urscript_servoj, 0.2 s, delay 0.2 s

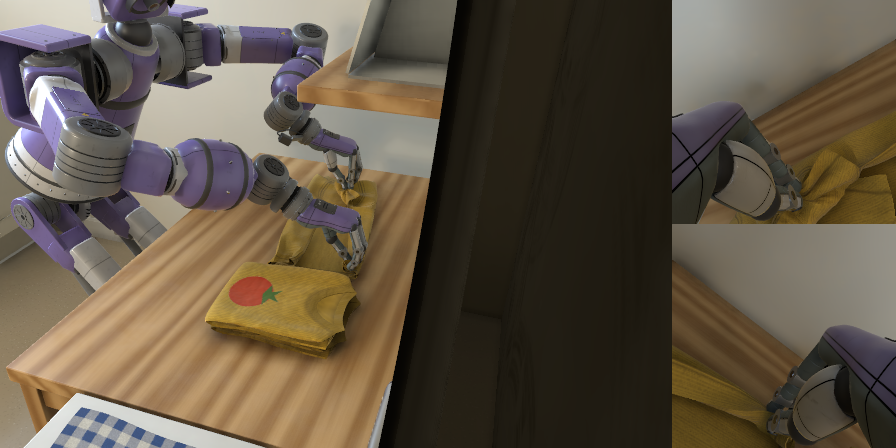R joints 119 40 -108 101 21 -46 85, 643 -92 29, 32 8 -95, 92 21 32, 0, tips 16 39 125, 22 52 126, 4 48 126, -12 47 121. L joints 122 48 -110 128 25 -90 111, 527 179 47, 25 10 -96, -90 -35 -27, 0, tips 17 -39 125, 22 -50 126, 7 -49 126, -12 -46 122. Torso joints 324. Base. Camera 939 -919 592, -32 81 -49, 92 39 3
servoj([2.0719, 0.6943, -1.8788, 1.7593, 0.3713, -0.8099, 1.4859]) # right
rq_move(255) # right
set_thumb([0.016, 0.039, 0.125]) # right
set_index([0.022, 0.052, 0.126]) # right
set_middle([0.004, 0.048, 0.126]) # right
set_ring([-0.012, 0.047, 0.121]) # right
servoj([2.1314, 0.8390, -1.9270, 2.2311, 0.4401, -1.5731, 1.9327]) # left
rq_move(255) # left
set_thumb([0.017, -0.039, 0.125]) # left
set_index([0.022, -0.050, 0.126]) # left
set_middle([0.007, -0.049, 0.126]) # left
set_ring([-0.012, -0.046, 0.122]) # left
set_torso([0.324])
set_base([0.000, 0.000, 0.0000])

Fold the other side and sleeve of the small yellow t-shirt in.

servoj([2.1421, 0.6652, -1.9188, 1.7233, 0.5081, -0.7902, 1.4276]) # right
set_thumb([0.021, 0.079, 0.103]) # right
set_index([0.018, 0.026, 0.113]) # right
set_middle([0.005, 0.036, 0.119]) # right
servoj([2.2106, 0.8964, -1.8681, 2.1678, 0.5806, -1.4224, 1.7511]) # left
set_thumb([0.020, -0.079, 0.103]) # left
set_index([0.018, -0.026, 0.114]) # left
set_middle([0.005, -0.038, 0.119]) # left
set_base([0.000, 0.000, -0.0001])
